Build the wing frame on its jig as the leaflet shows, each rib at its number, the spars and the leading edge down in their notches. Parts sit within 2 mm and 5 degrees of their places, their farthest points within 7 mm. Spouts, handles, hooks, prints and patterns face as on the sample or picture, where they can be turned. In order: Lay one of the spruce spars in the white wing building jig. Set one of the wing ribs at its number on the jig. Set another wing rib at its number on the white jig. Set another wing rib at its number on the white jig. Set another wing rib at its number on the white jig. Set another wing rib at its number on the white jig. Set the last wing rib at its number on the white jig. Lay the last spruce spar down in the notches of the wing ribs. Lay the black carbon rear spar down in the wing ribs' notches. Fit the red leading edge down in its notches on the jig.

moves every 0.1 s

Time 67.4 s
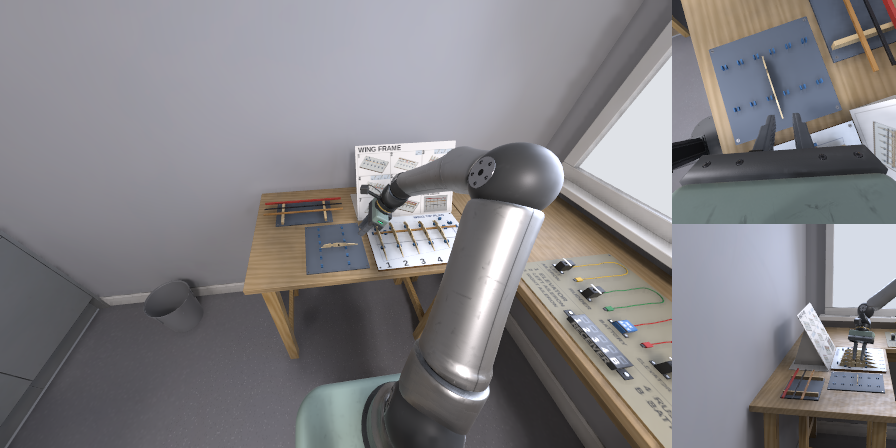C543 R522647397452588504508500600024e562544320

R460505492500483500500
R465507493500486500500
R472507495500489501500
R482505496500493501500
R492503498500497500500
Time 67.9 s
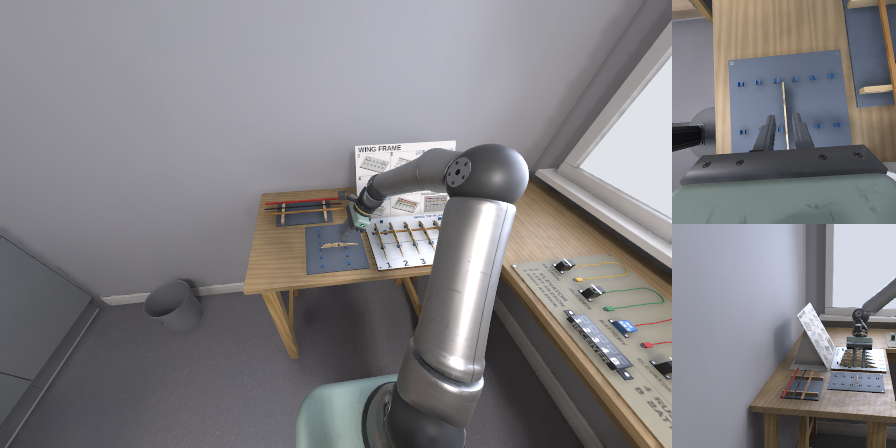C543 R507650394452588494487500599024e557547326

R497501499500499500500
hold
hold
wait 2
R499503500
R498506500
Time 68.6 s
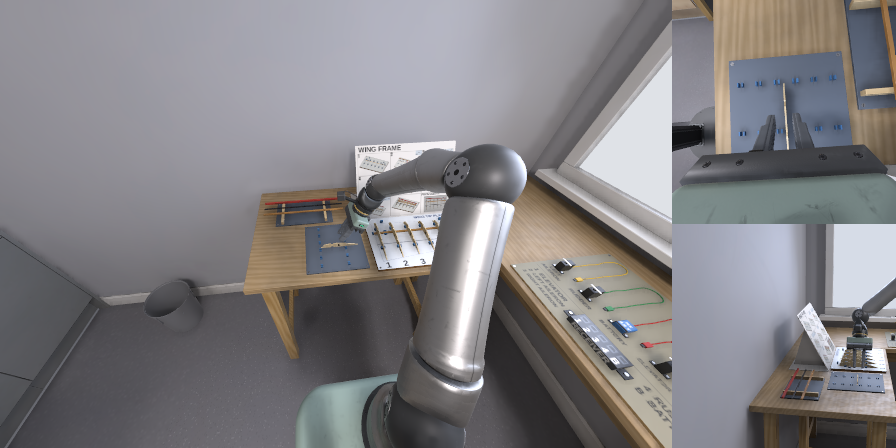C543 R507651394452587494486500599024e557548326

R496512501500501500500e503506507
R495518501
R495520500
R495519500
R497513500
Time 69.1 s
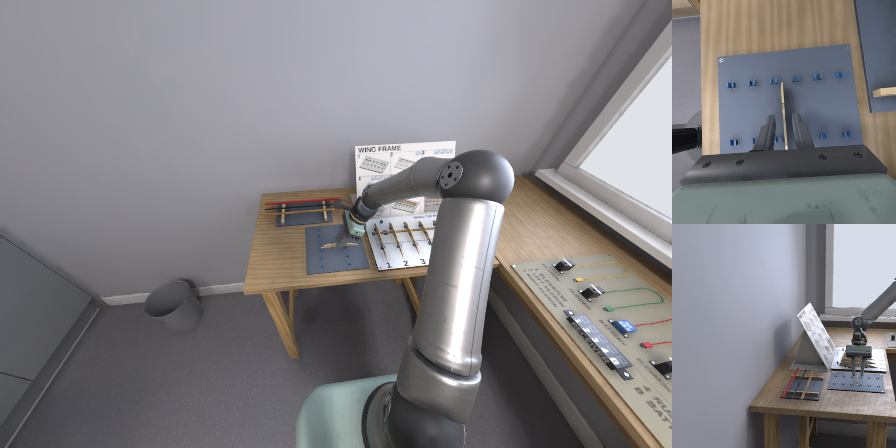C543 R504660394452587494487500599024e557552331

R498508500
hold
hold
R501499500500501500476
hold
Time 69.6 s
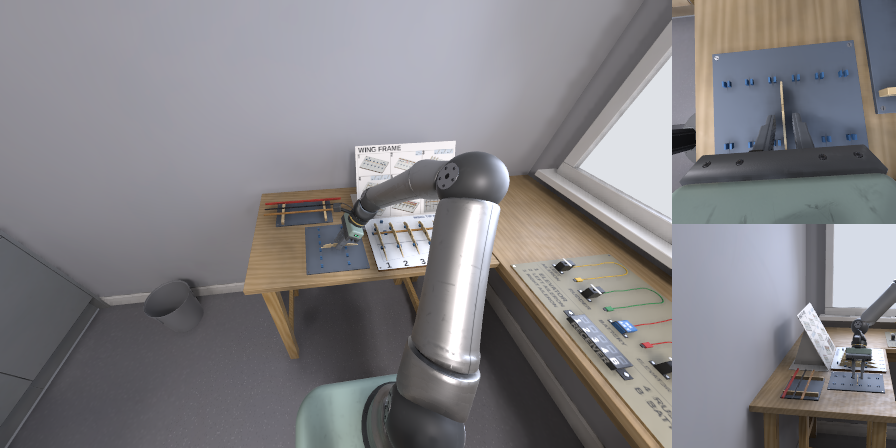C543 R504662394452587494488500599022e557553332

R500500500
hold
hold
hold
R500498500
R500494500
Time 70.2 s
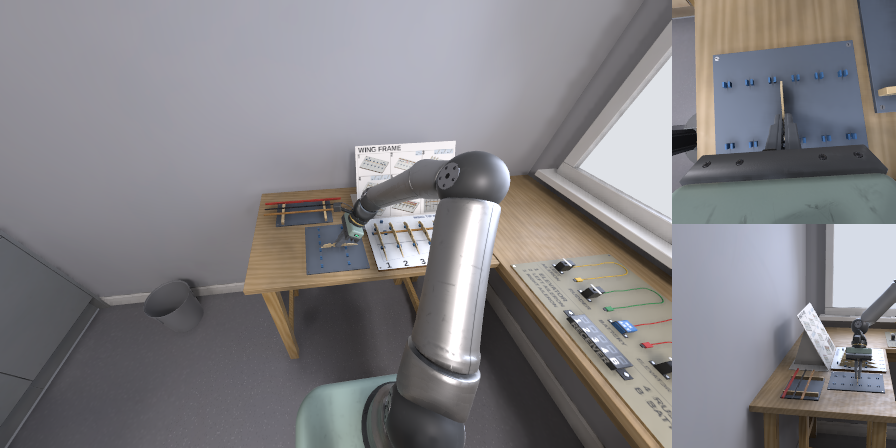C543 R504661394452587494488500599002e557553332

R500486500
R500479500
R501473500500504500500
R504469502500509500500
R513469503499513500500
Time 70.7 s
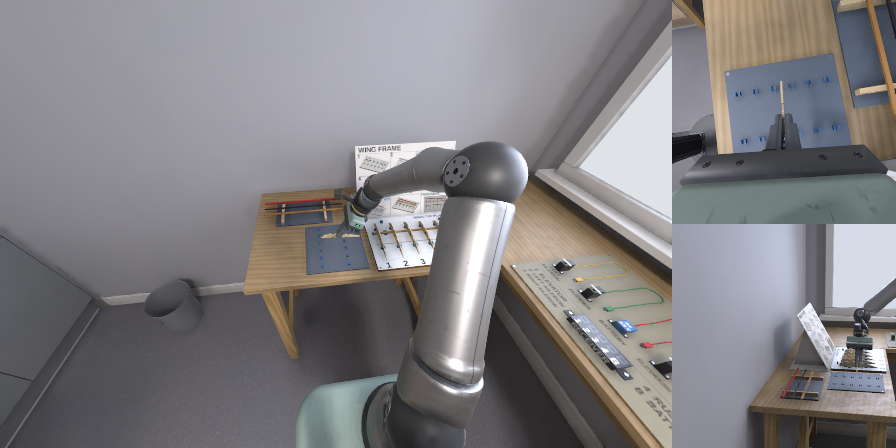C543 R505648394452588499497500600002e556546325

R524474506499516500500
R537483508500517500500
R546492509500518500500e514493484
R551498509500518500500
R553500509500518500500
